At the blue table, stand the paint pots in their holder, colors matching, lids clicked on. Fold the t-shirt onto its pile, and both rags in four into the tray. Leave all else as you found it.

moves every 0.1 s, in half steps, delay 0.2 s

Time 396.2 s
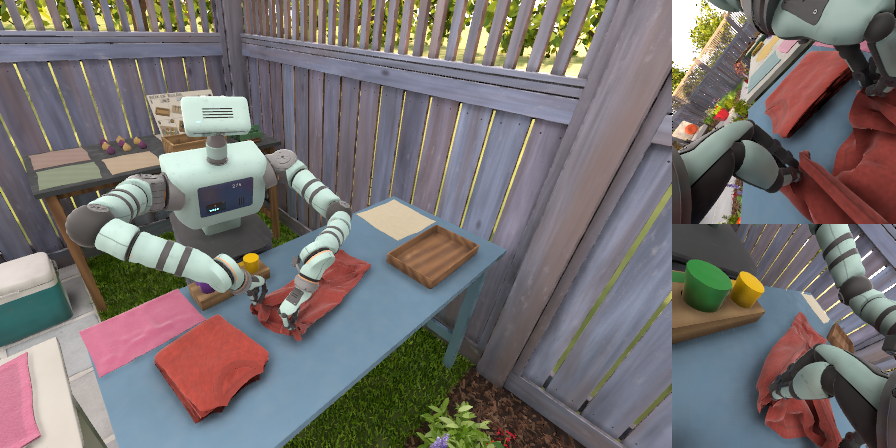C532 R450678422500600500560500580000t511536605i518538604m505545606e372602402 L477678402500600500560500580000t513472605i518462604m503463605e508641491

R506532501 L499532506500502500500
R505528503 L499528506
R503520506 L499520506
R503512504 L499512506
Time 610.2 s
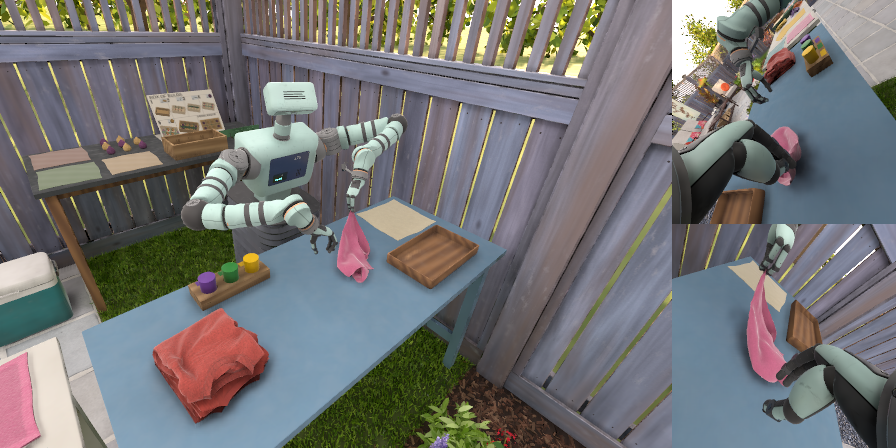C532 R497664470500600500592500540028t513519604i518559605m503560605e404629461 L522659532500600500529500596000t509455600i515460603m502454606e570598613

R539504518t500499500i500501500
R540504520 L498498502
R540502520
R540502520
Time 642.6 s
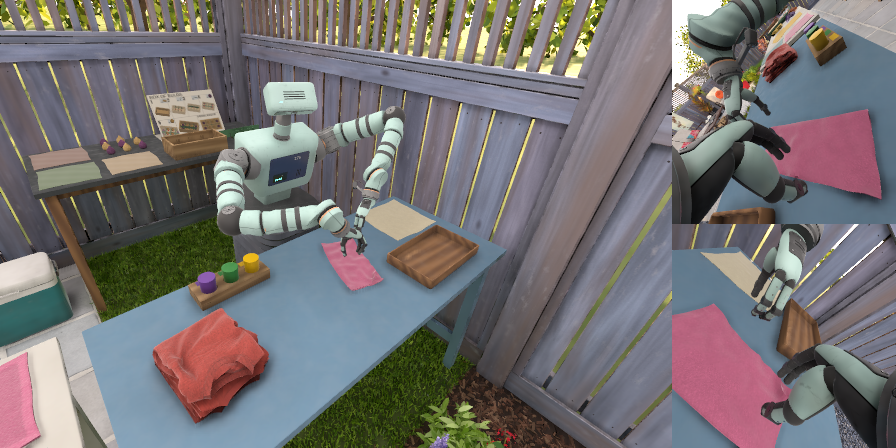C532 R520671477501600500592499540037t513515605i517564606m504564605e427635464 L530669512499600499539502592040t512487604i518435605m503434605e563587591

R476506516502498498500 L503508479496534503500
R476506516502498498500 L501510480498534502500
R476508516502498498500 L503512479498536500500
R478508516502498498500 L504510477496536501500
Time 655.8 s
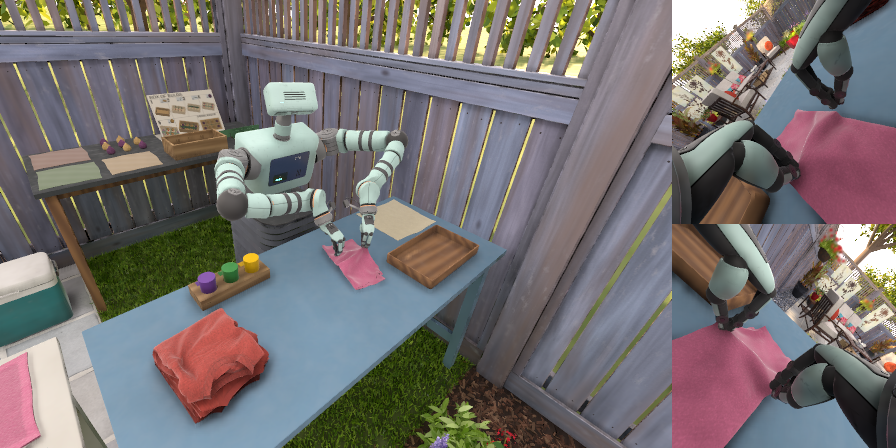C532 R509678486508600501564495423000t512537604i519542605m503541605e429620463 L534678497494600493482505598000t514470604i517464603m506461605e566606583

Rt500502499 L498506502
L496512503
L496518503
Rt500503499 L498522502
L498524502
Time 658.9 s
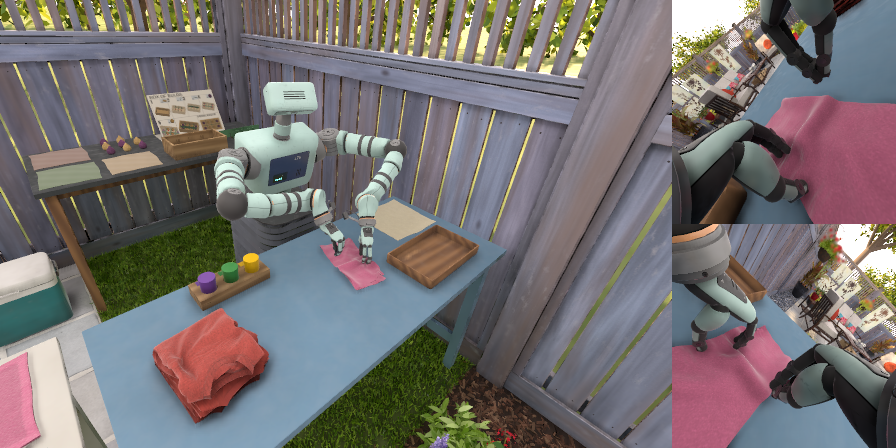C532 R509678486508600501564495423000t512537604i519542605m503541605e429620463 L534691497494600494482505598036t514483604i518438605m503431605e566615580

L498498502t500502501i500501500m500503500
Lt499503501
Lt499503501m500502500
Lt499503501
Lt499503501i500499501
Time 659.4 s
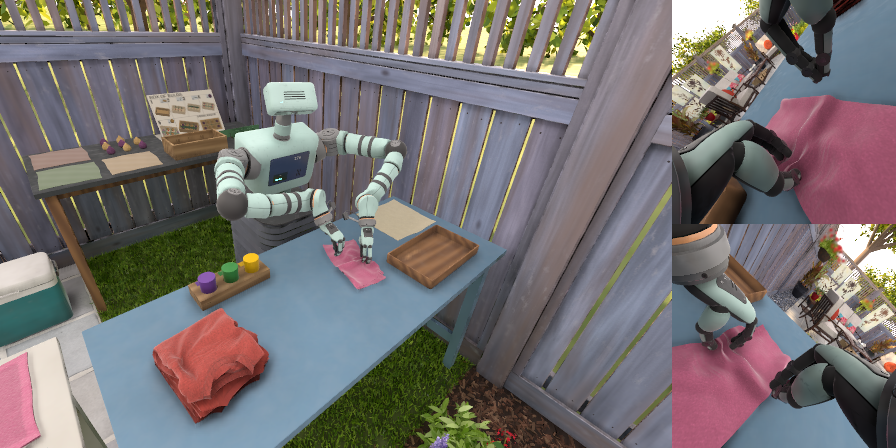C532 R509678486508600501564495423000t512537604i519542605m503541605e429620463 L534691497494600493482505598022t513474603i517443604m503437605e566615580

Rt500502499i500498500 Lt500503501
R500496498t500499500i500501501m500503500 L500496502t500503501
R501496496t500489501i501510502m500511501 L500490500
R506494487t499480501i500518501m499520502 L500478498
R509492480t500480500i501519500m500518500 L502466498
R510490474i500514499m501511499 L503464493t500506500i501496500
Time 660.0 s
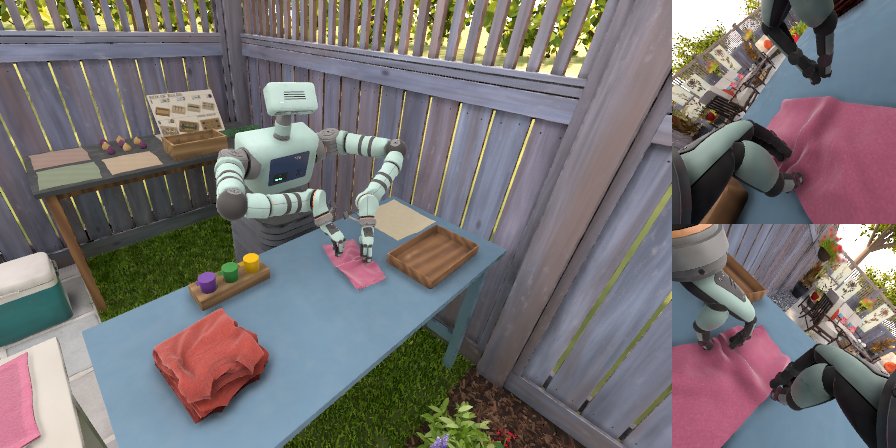C532 R510678485508600501564495423001t512532604i520546607m503547606e429620463 L534690496494600494482505598025t513477604i517442605m503437605e566615580

R513492469i499507498m501505498 L506466485t500511500i501491500m500496500
R515494467t501498500 L509472478
R515496467i498501499 L513478471t500506500
R515496467t501501500i499500499m500501500 L515482469
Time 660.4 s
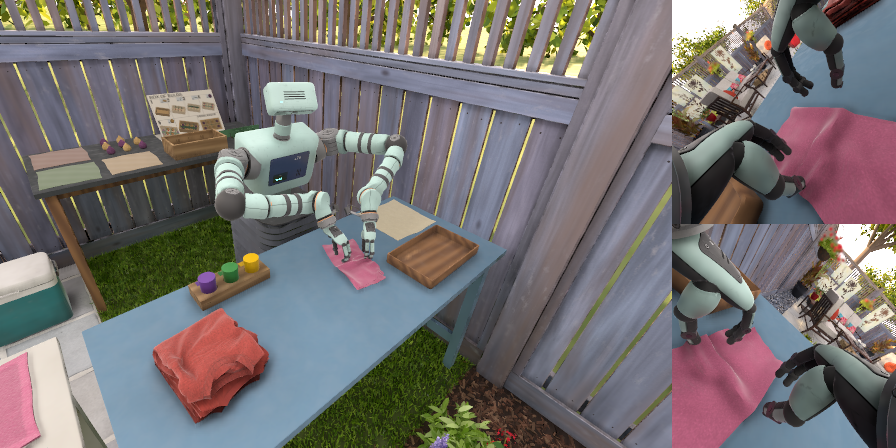C532 R513677479508600501564496423033t512516604i519562606m503561605e428620463 L536683494494600493482505598035t513484604i518437605m503436605e566610580

R515496467i499500500 L515482469
R515496467 L515484469
R515496467 L515484469
R515496467 L515486469
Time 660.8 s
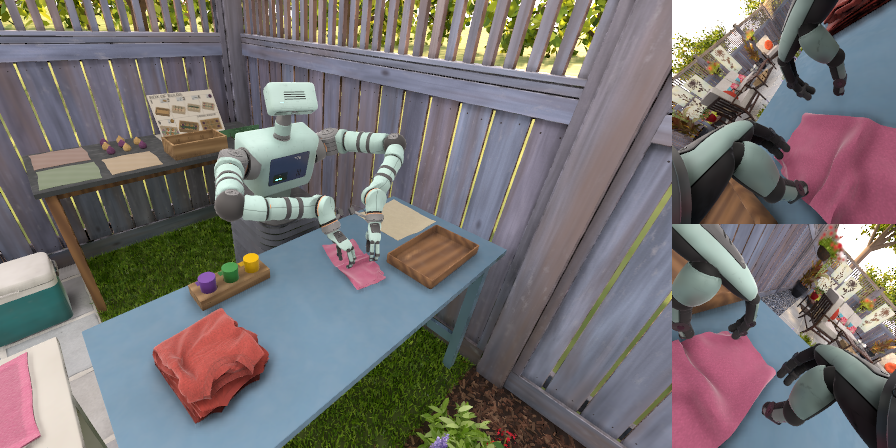C532 R516677471508600501564496423034t512516604i518563605m503562605e428621463 L539680487494600494482505598042t513488604i518433605m503434605e564607576

R515498469 L515486471
R510498476e509500503 L510488478
R506496485 L506490487
R503494493 L503494493
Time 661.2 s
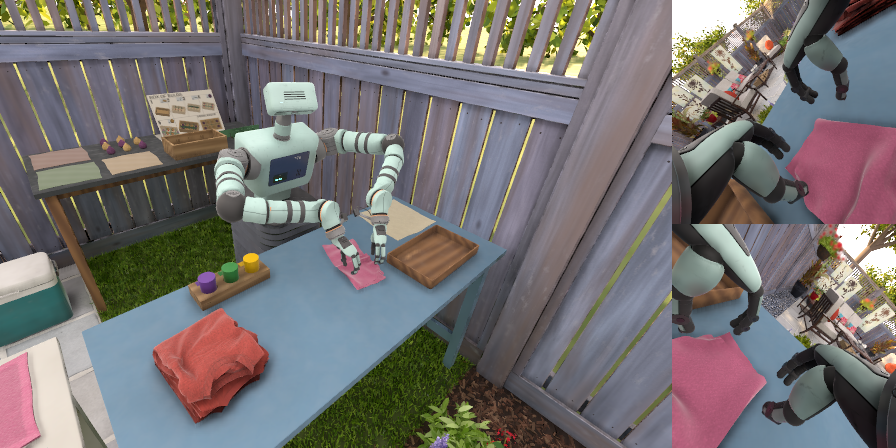C532 R520677463508600501564496423034t512516604i518563605m503562605e429621463 L543678480494600494483505598042t513488604i518433605m503434605e561607572

hold
hold
hold
hold
hold
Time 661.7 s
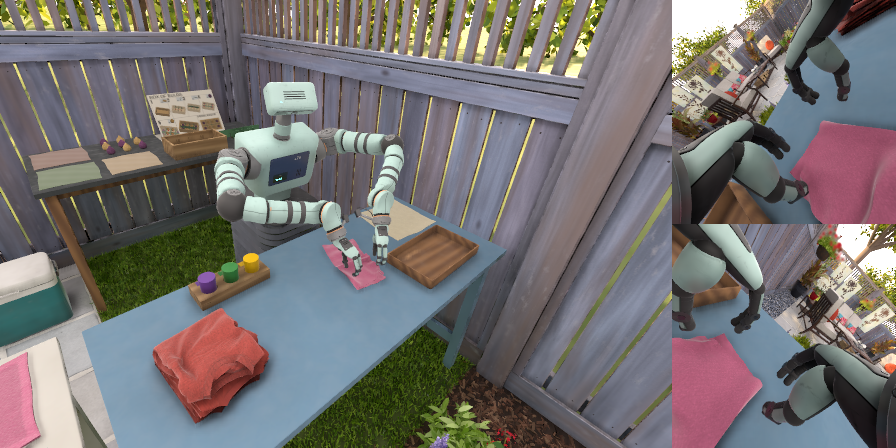C532 R521677462508600501564495423034t512516604i518563605m503562605e429621463 L544677478494600494482505598042t513488604i518433605m503434605e560607571

L497498505
hold
hold
L498502502498502498500t500498500i500501500m500501500
L499508504494506499500m500500501
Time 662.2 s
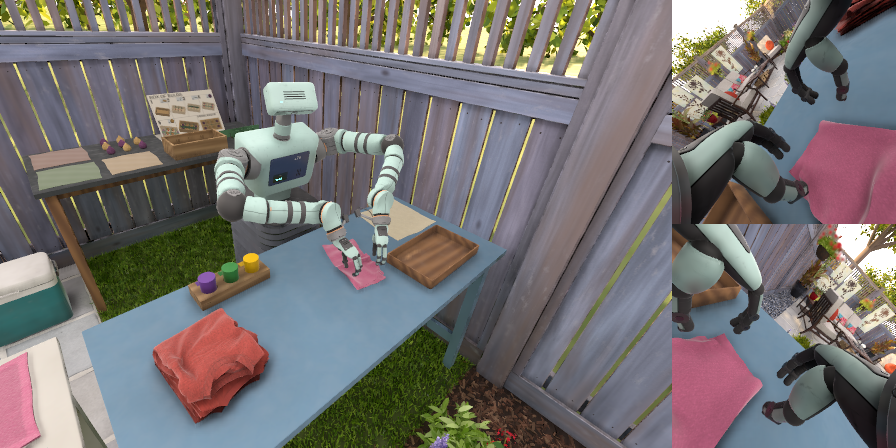C532 R520677462508600501564495423034t512516604i518563605m503562605e429621463 L543677478494600493482505598042t513488604i518433605m503434605e560607571

L501516504488512498500t500491499i499505499m500502500e509524507
L503524504483518497500t500498500i500502500e512532510
L501532506484518499500t500495500i500504500m500503500e512540512
L499532506486514498500t501487498i500509499m500506499
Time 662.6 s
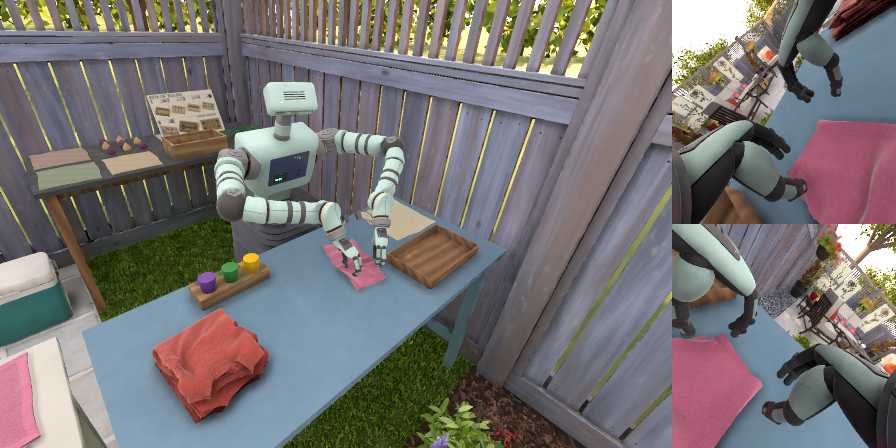C532 R520677462508600501564495423034t512516604i518563605m503562605e429621463 L544680478495599487489512599036t513484604i518436605m503434605e562610572

L499532504492508499500t500499500i500501500m500501500
L498528502t500504500m500501500
L498520502t499508501
L498512502
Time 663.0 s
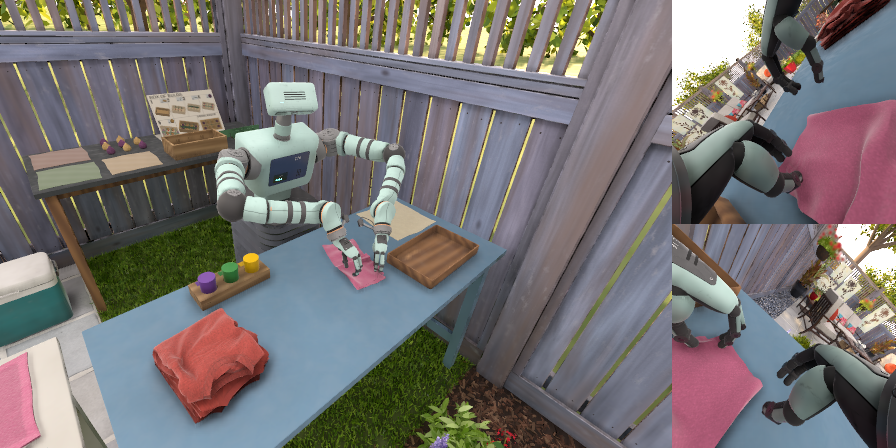C532 R521677462508600501564495423034t512516604i518563605m503562605e429621463 L544688478494598480498520598025t513477604i518441605m503438605e564618575

hold
L496500503
hold
hold
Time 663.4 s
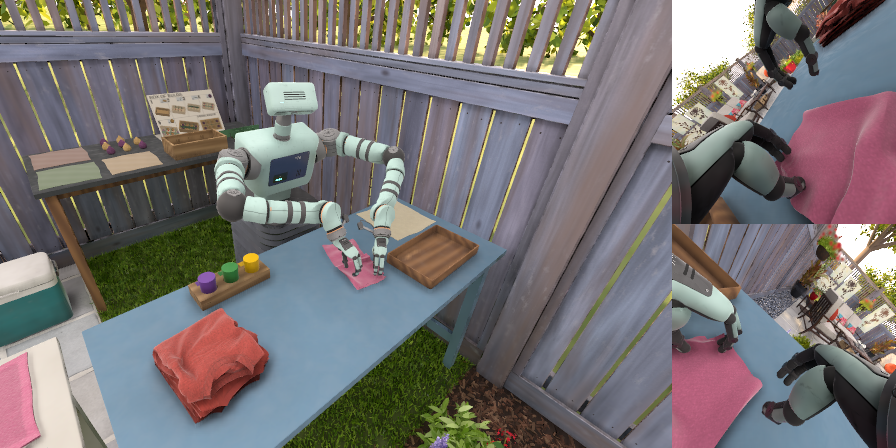C532 R520677462508600501564495423034t512516604i518563605m503562605e429621463 L544690478494598480498520598032t513483604i518438605m503438605e564621575

hold
L500500500t501502500
L499498496
L501498492
L502500488
L502500486t500501501
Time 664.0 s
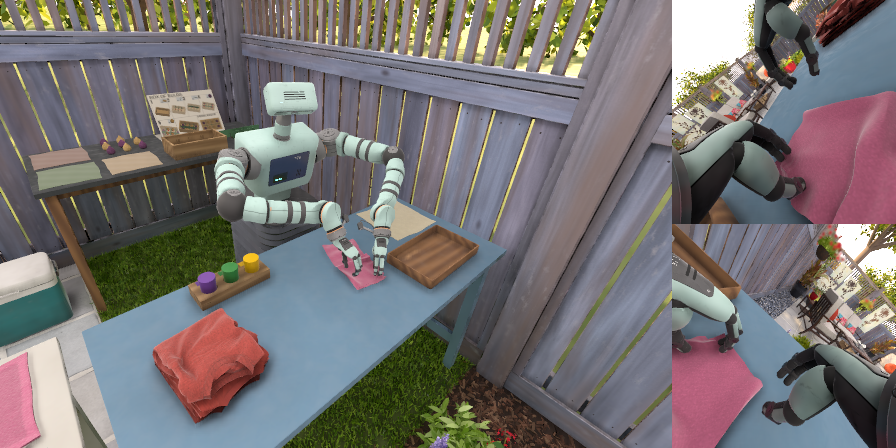C532 R520677462508600501564495423034t512516604i518563605m503562605e429621463 L544690478494598480498520598033t513484604i518438605m503438605e564620574

L503500483
L503500483
L502500486t499499500
L502502489
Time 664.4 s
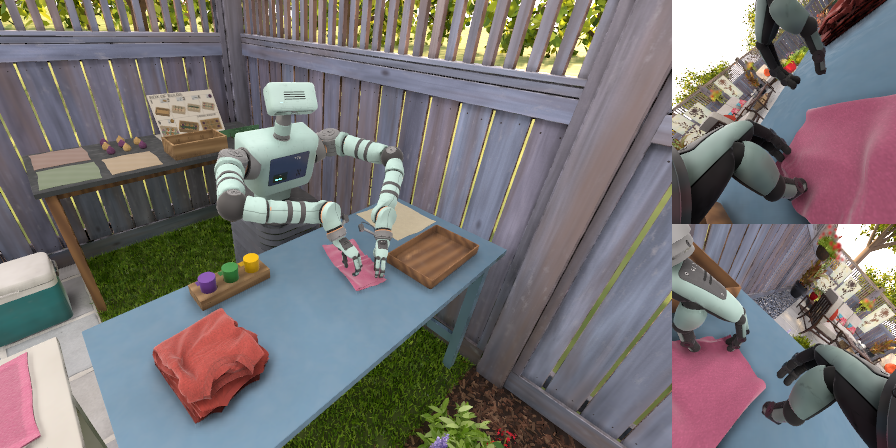C532 R520677462508600501564495423034t512516604i518563605m503562605e429621463 L545690474494598480498520598035t513485605i518438605m503438605e561619571

L501502494t499498500
L500500498
Lt499498500
hold
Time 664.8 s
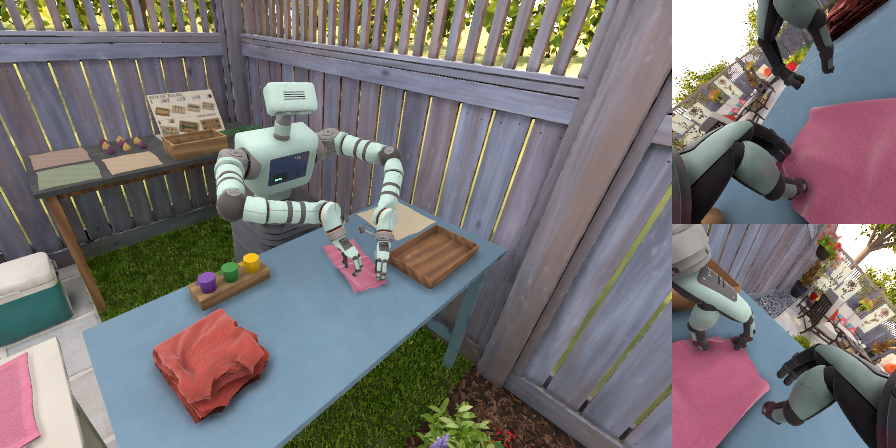C532 R520677462508600501564495423034t512516604i518563605m503562605e429621463 L545690472494598480498520598034t513485605i518438605m503438605e560619568

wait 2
R502500500t500499500i500501500m500501500 L498498502t499505499i500495500m500495500
R504502497 L498494502t499506499
R507504493 L498486502t499506499
R509506490 L498480502500502498500t499504500
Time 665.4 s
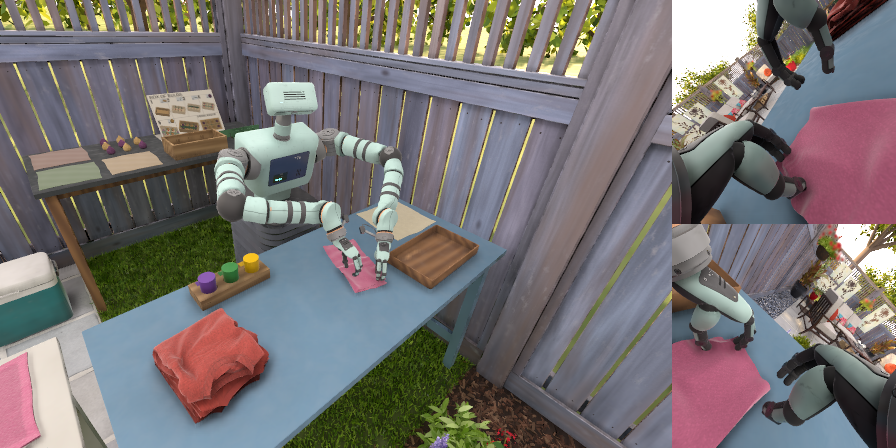C532 R521677462508600501564495423034t512516604i518563605m503563605e429621463 L545690472494598480498520598034t513484605i518437605m503437605e560619568

R509508492498496500500 L498482500500500498500t500501500
R509510492498494500500 L500484498502498500500
R509510492500490500500 L499490496508494501500t501499500
R507508495500486502500 L501496494514490500500
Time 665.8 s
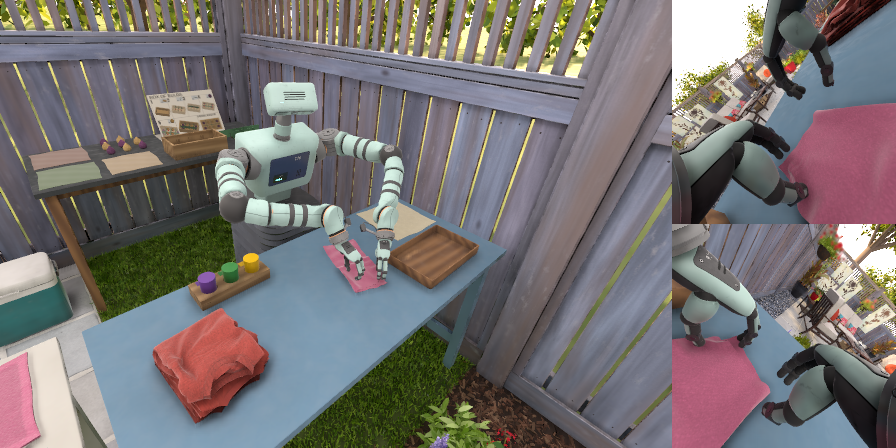C532 R523679460508600501565495424035t512516604i518564605m503563605e431623464 L546687471494598480498520598044t512490604i518433605m503433605e560616568

R506510497501484504500 L500496490516488499500
R506510499501482504500 L502498489514486500500
R506510497500484502500 L502498489514488500500
R506510497500486502500 L503500491514490500500
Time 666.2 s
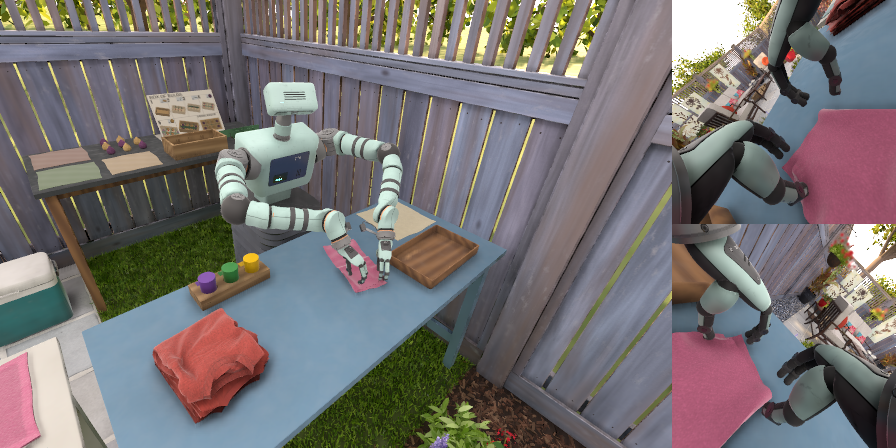C532 R525682458506600502572497430035t512516604i518564605m503563605e432624464 L547687469495599489492511599044t513489604i518433605m503433605e556613564

R504506499500488502500 L501498494510492500500
R502502502500492502500 L500498498506494501500
R500500502
hold
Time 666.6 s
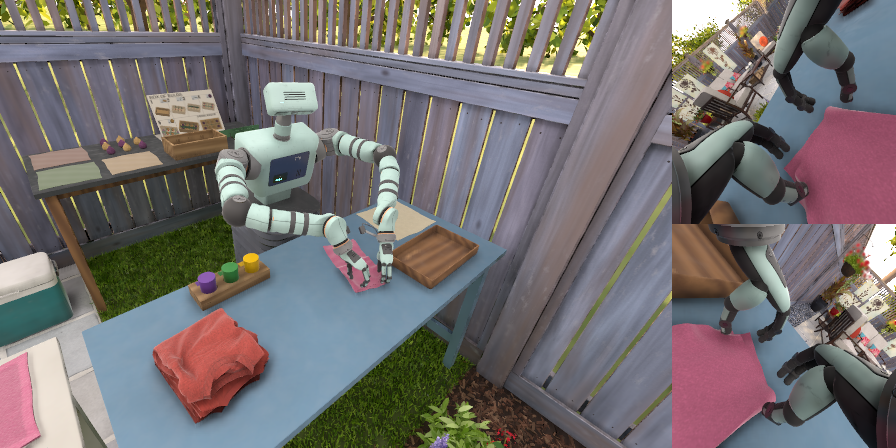C532 R526685457504600503579499439035t512516604i518564605m503563605e432626464 L547687467495600498484501599043t513489604i518433605m503433605e552614559

hold
L498500502
L498504502
L499510504
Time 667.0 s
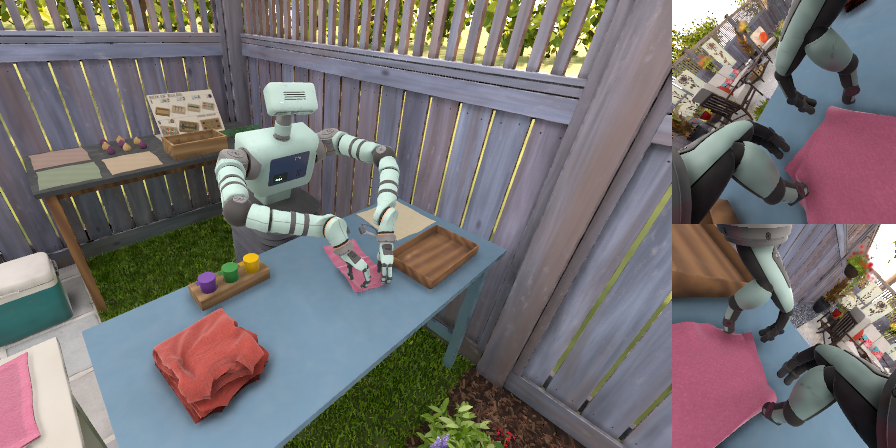C532 R526685457503600503580499440035t512516604i518564605m503563605e432626464 L548687467495600499483500598043t513489604i518433605m503433605e551614559

L499514504
L498514502e492514491
L498514502
L498510502
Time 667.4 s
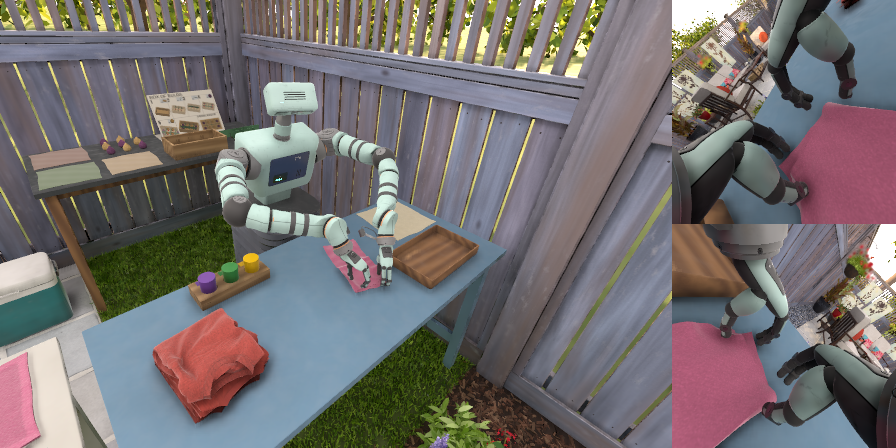C532 R526685457503600503580499440035t512516604i518564605m503563605e432626464 L547690467495600499483500599043t513489604i518433605m503433605e551616558

L499506504
Lt500499501
hold
hold
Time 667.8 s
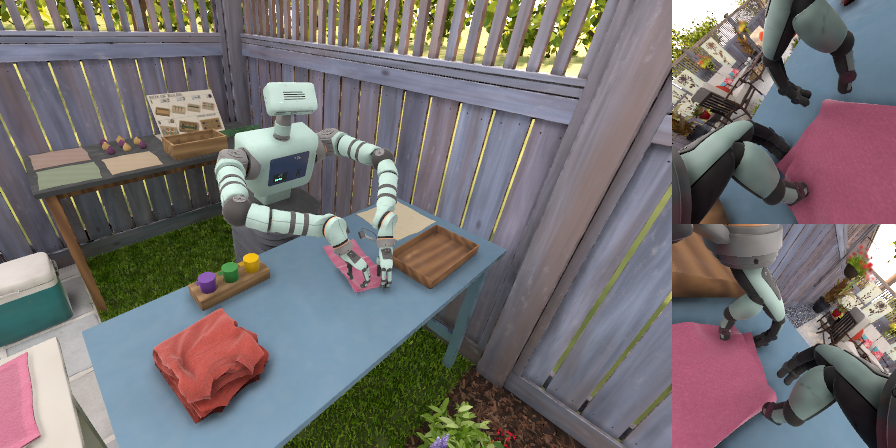C532 R526685457503600503580499440035t512516604i518564605m503563605e432626464 L548692467495600499483500598043t513489604i518433605m503433605e550617557

L498508502
hold
hold
L499508506t501497500i500503500m500503500
L498508511t501495500i500505500m500505500
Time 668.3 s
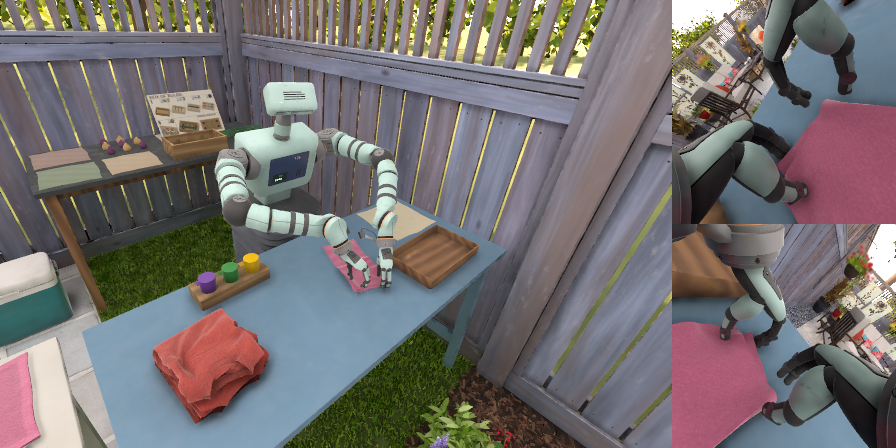C532 R526685457503600503580499440035t512516604i518564605m503563605e433626464 L547692467495600500483499598043t512489605i518433605m503433605e550617557

L498508511
L498506511t500496500i500505500m500505500
L498506512t501497500i500505500m500505500
L498506512t501497500i500505500m500505500
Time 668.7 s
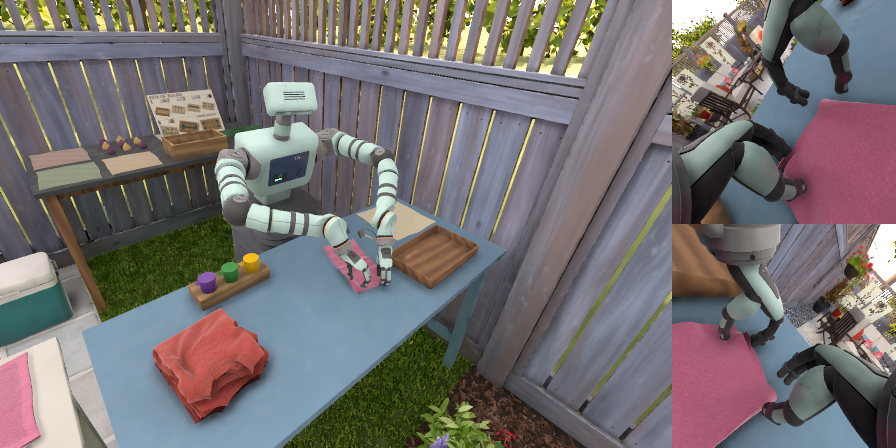C532 R526685457503600503580499440035t512516604i518564605m503563605e433626464 L547692468495600500483499598034t512484604i518437605m503437605e551616558

L498506512t500498500i500505500m500505500
L496506513t500498501i500505500m500505500
L496506513i500505500m500505500
L496504513t500500501i500505500m500505500
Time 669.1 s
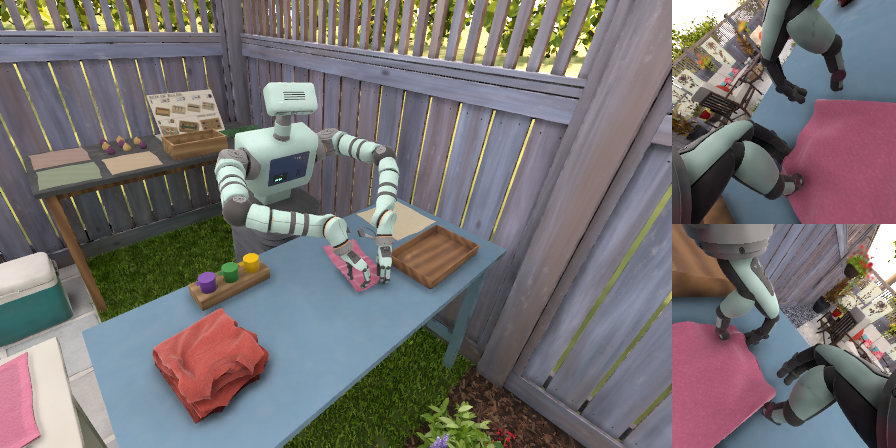C532 R526685457503600503580499440035t512516604i518564605m503563605e433626464 L547692470495600499483500598022t513478603i518443605m503443605e552615559

L496504513t500499501i500505500m500505500
L498504511i500505500m500505500
L497504509t500500501i500505500m500505500
Lt500500501i500506500m500505500
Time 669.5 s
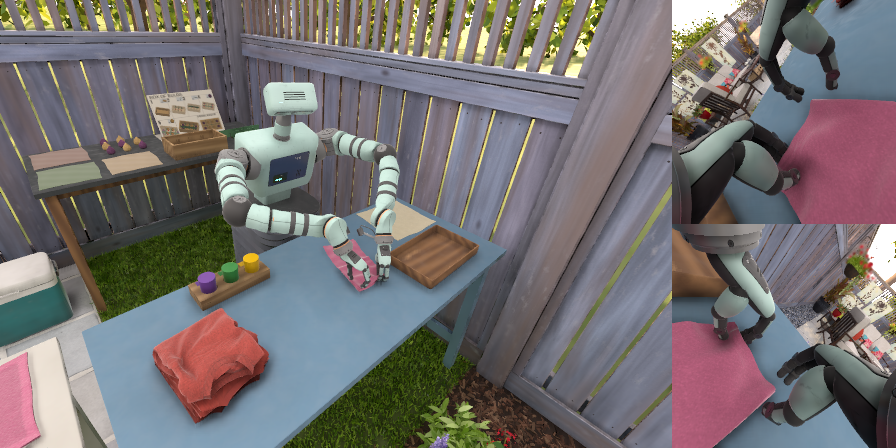C532 R526685457503600503580499440035t512516604i518564605m503563605e432626464 L547692471495600499483500598010t512472603i518448605m503449605e553613560

Lt500500501i500506500m500505500
Lt500499501i500507499m500505500
Lt500498501i500508499m500505500
Lt500497501i500508498m500506500
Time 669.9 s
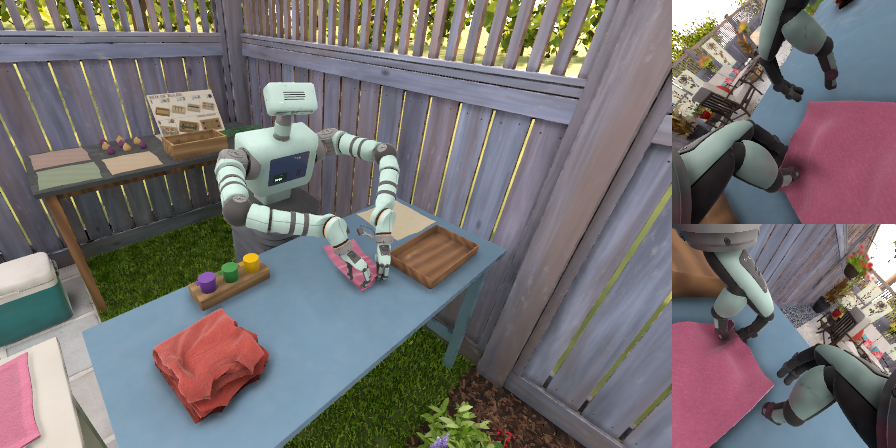C532 R526685457503600503580499440035t512516604i518564605m503563605e432626464 L547692472495600499483500598004t512470604i518453606m503454606e553613560

Lt500501500i499503499m500507499
Lt501495499i498507498m501504498
Lt502483494i498514495m501507496
Lt503474489i498520491m501509494
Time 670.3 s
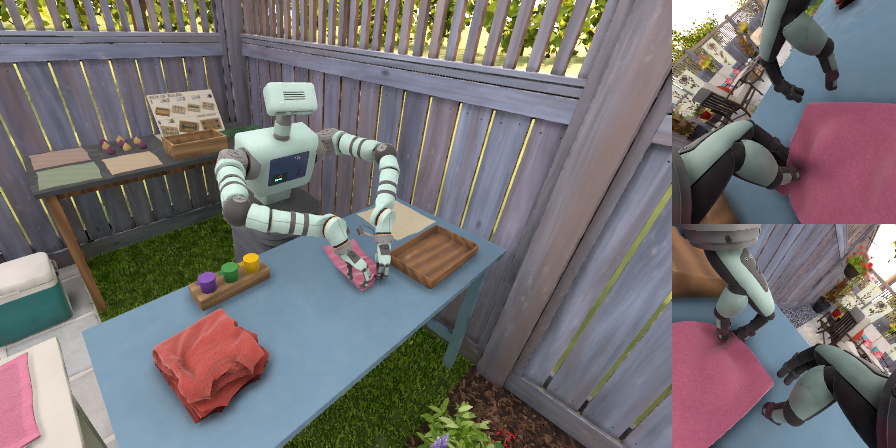C532 R526685457503600503580499440035t512516604i518564605m503563605e432626464 L546691472495600499483500598002t512471605i519455606m503458607e553613560

Lt504472487i497521490m501511494
Lt503472487
hold
hold
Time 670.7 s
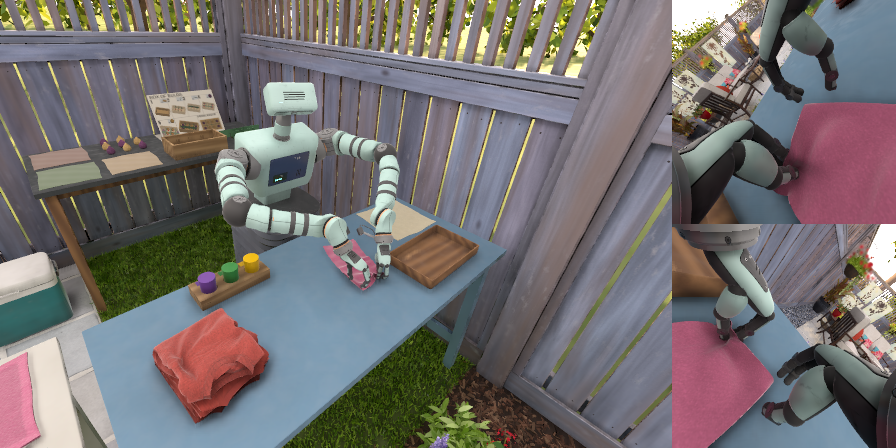C532 R526685457503600503580499440035t512516604i518564605m503563605e433626464 L546691472495600499483500598000t512469604i518456606m501458606e553613560

R503498504500498500500t500498500i500502500m500502500
R507500507500494500500t500497500i500503500m500503500 Li497521489
R516500511502490500500
R521502515502486500500i500501500
R521508515500486500500
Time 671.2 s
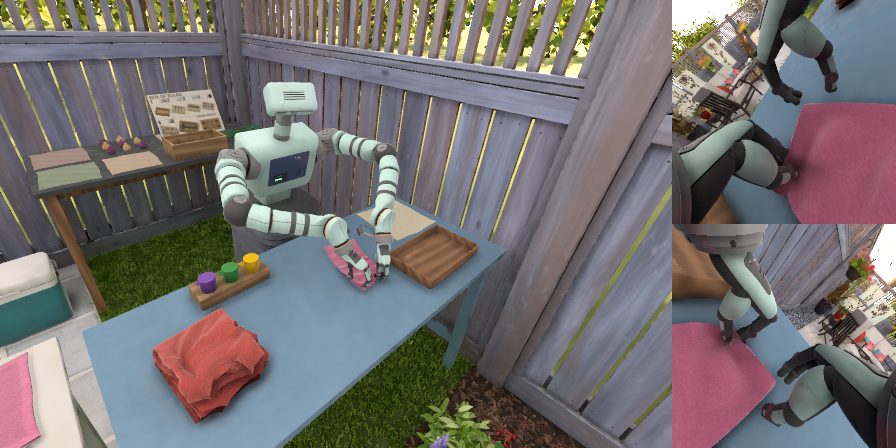C532 R527685458503600503582499443039t512514604i518566605m503565605e433627465 L546691472495600499483500598000t512469604i518456606m501458606e553613560

R516514511500490500500
R509522507500494500500
R503526504
R500520502
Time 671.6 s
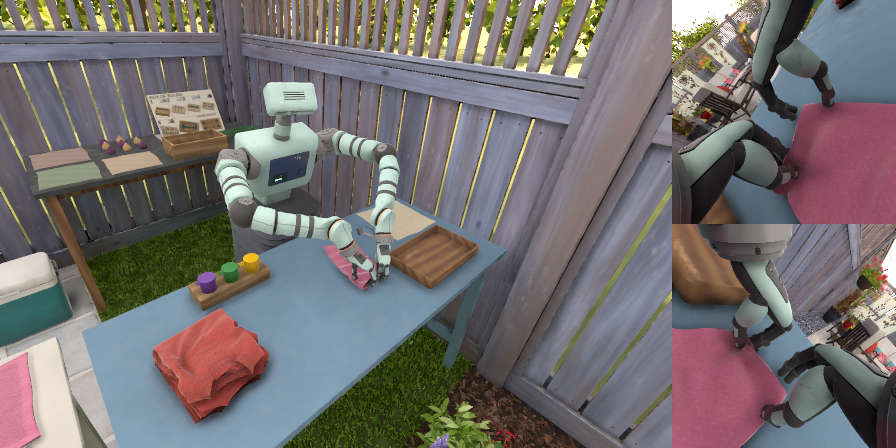C532 R531688460503600504587500450041t512513604i518566605m503566605e436629466 L546691472495600499483500598000t512469604i519457606m501458606e553613560

R498512500
hold
hold
Rt501499501
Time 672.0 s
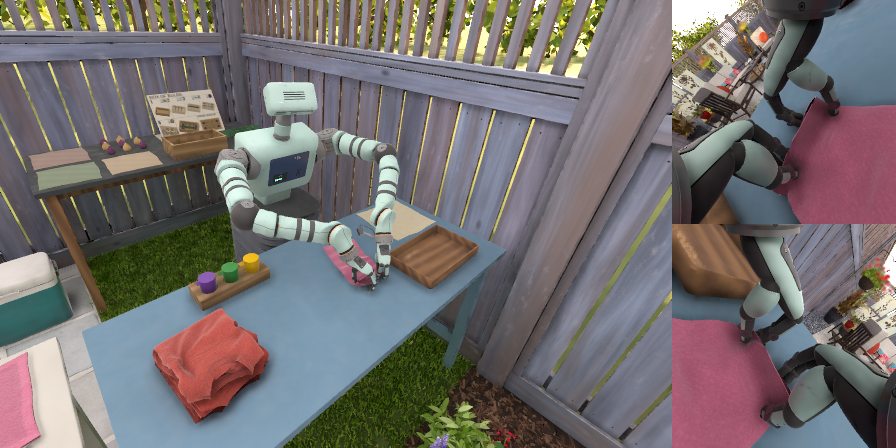C532 R531692461503600504587500450041t512513604i518566605m503566605e437632467 L546691472495600499483500598000t512469604i519456606m501458606e553613560

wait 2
R496502503t500505500i500495500m500495500
R495502505
R493502505t500505500i500495500
R493502505t500504500i500495500m500495500e498496498
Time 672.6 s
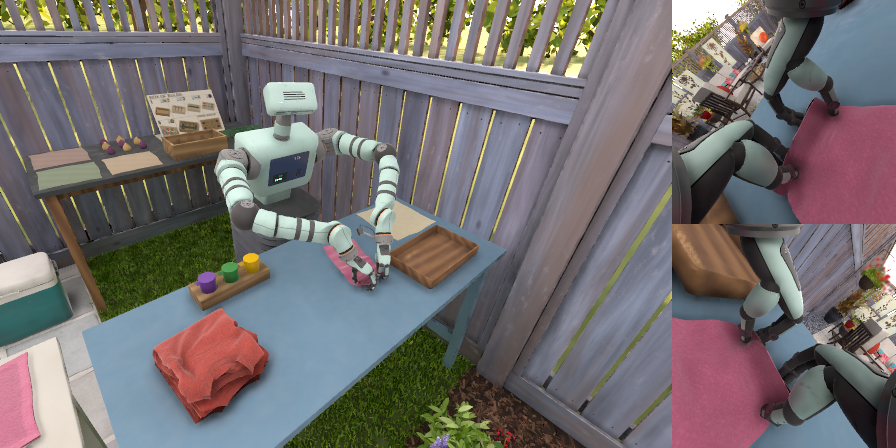C532 R531692461503600504587500450037t513514605i518564605m503564605e437631467 L546691472495600499483500598000t512469604i519456606m501458606e553613560

R491502506t500504500i500495500
R491502506t500503500i500495500m500495500
R493502505t500503500i500495500m500495500
R493502505t500502500i500495500m500495500
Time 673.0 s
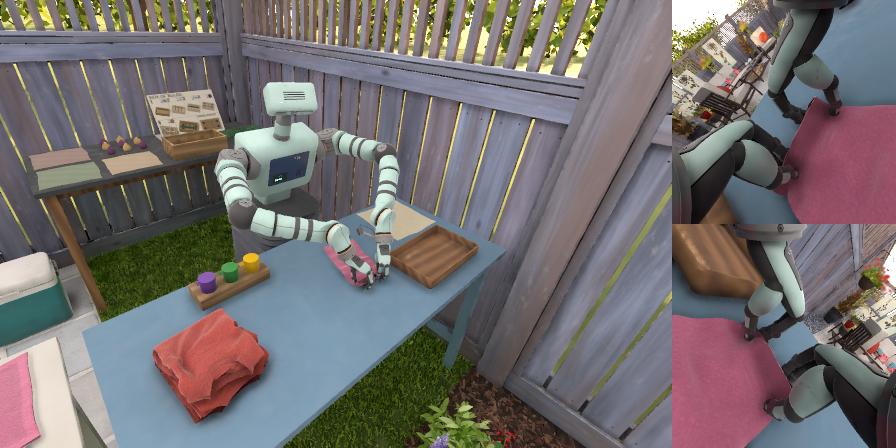C532 R530692462503600504587500450025t513521604i518558605m503559605e436630466 L546691472495600499483500598000t512469604i519456606m501458606e553613560

R491502506t500502501i500495500m500495500
R491500506t500502501i500495500m500495500
R491500506t500501501i500495500m500495500
R493500505t500502501i500494500m500495500
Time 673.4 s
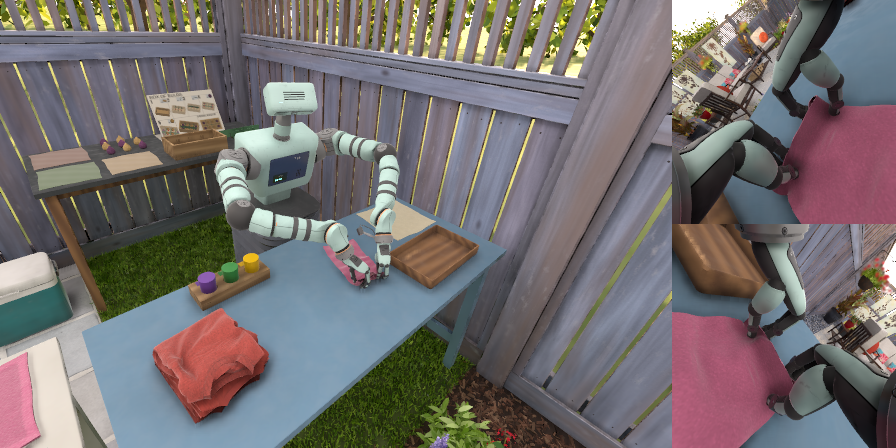C532 R528692462503600504587499450013t513527604i518552605m503553605e434630465 L546691472495600499483500598000t512469604i519456606m501458606e553613560

Rt500502501i500494500m500495500
Rt500503501i500494500m500495500
R498502502t500504500i500493499m500495500
Rt500505500i500492498m500494500
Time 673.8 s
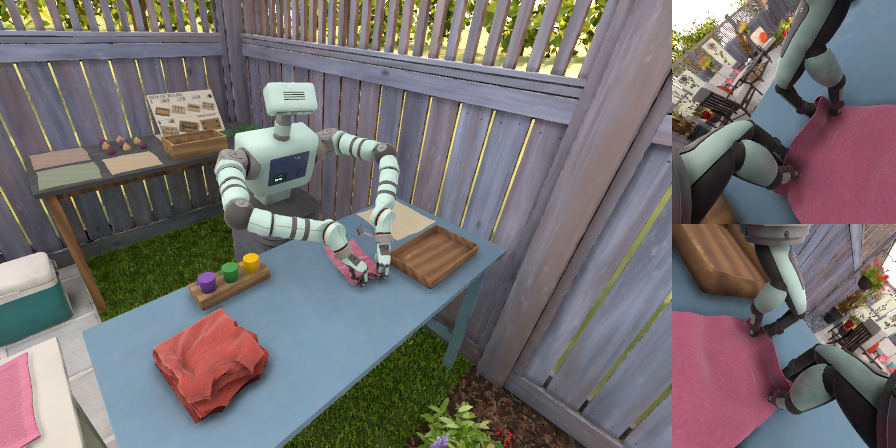C532 R527692463503600504587499450004t513530605i518547606m503547605e433630465 L546691472495600499483500598000t512469604i519456606m501458606e553613560

Rt500507499i499492497m500494499
Rt500502499i499496499m501492499
Rt500513496i498489496m501494497
Rt502523491i498483493m501491495
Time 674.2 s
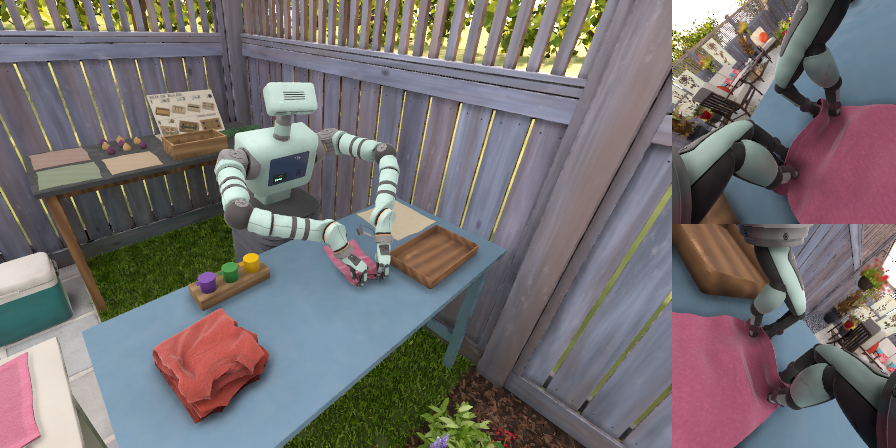C532 R527691463503600504587499450001t513531606i519544606m503544607e433630465 L546691472495600499483500598000t512469604i519456606m501458606e553613560

Rt503531485i497478489m501490493
hold
hold
hold
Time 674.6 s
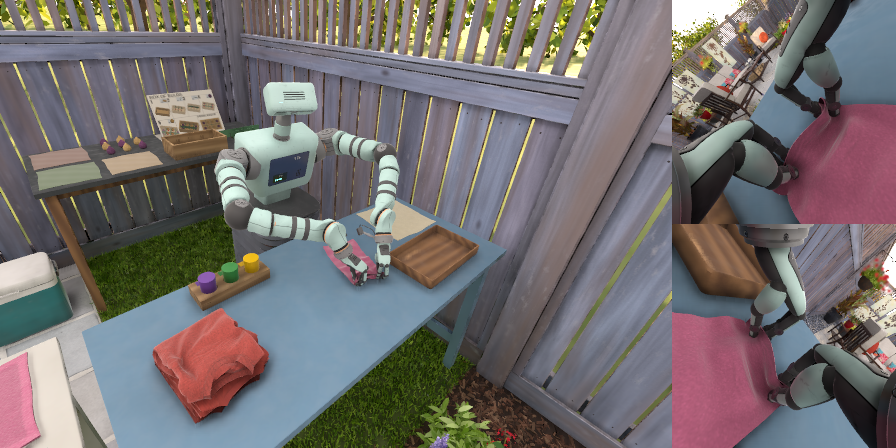C532 R527691463503600504587499450000t514532605i518543606m503542606e433630465 L546691472495600499483500598000t512469604i519456606m501458606e553613560

R498498502 L501502506
R496492503 L499496508
R495482505 L498484511
R493470509 L498470512
R492462512 L496462513
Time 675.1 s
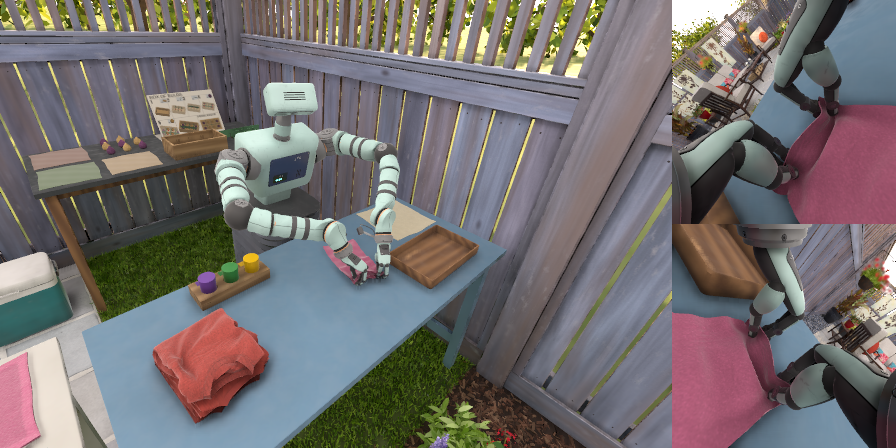C532 R527691463503600504587500450000t514533605i518543606m503540605e433630465 L546691472495600499483500598000t512469604i519457606m501458606e553613561

R491460510 L494460513
R491462510 L496462515e501476508
R493464509 L498462512502500500500
R493464509 L498464512
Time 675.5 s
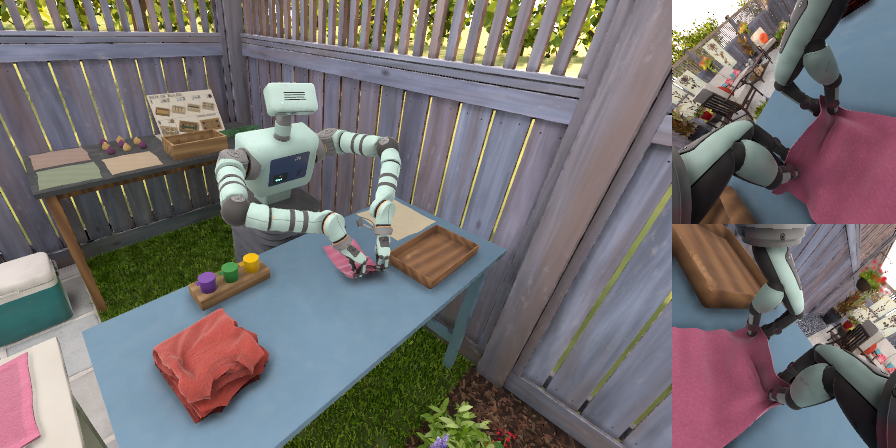C532 R526683465503600504587499450000t514533605i519544606m503540604e431626464 L546684474495600499483500598000t512469604i519457606m501458606e555607563

R493468507 L498466512
R495474505 L498474511
R495482505 L499482508
hold
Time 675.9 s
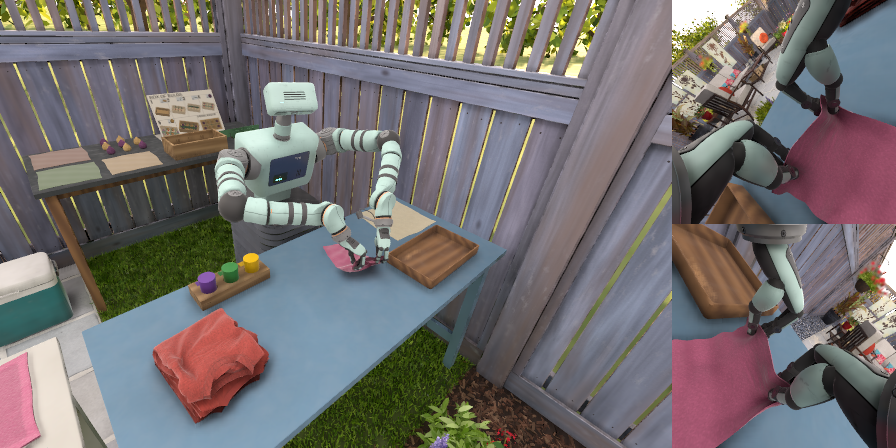C532 R525677467503600504587499450000t514533605i519544606m503540604e430621463 L545677476495600500483500598000t512469604i519457606m501458606e555601566

hold
R498496500 Li496521490
hold
hold
Lt504471486m503511494
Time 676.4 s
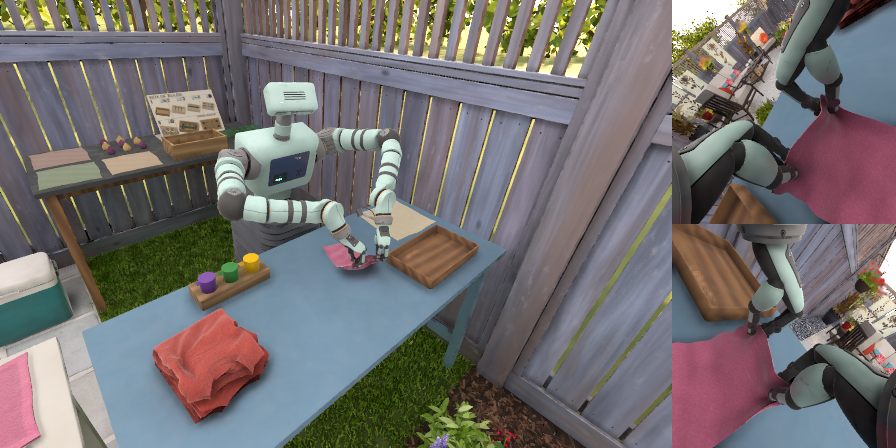C532 R525675467503600504587499450000t514533605i519544606m503540604e430620463 L545675476495600500483499599000t512469604i519456606m501458606e555600566

hold
R496492503498500500500 L501492506t504471487
R495484507 L499482508498498498500
R494470511495498497500 L496468515495498497500
R492454513493496495500 L495456519493498495500
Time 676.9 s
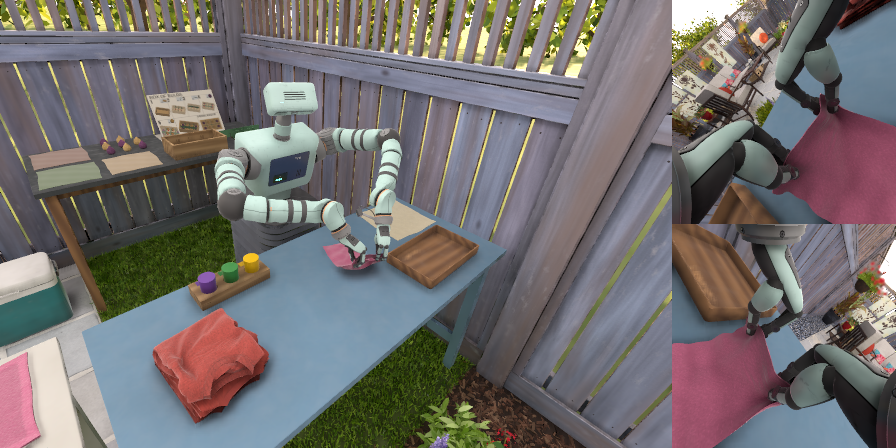C532 R525675467503600504587499450000t514533605i519544606m503540604e430620463 L545675477495600500483499599000t512469605i519457606m503458606e555600566

R492446515491496495500 L495448521493498495500
R493444517491496497500 L493444521493498495500i496521489
R494442515491496497500 L497442521491496495500m501512493e500466524
R496444515491496495500 L499442520491496495500e500468524
